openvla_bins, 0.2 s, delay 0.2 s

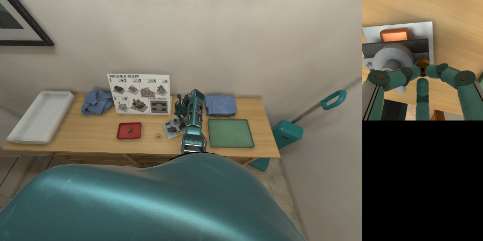R 11 -17 891, 1 50 86, 97 21 -13, 11, tips 0 -13 152, 12 7 152, -12 7 152. Base. Camera 885, 0 -50 -87

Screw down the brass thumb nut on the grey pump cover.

128 132 136 129 127 126 18 128 128 128 128 128 128 128 128 128 128 128 128
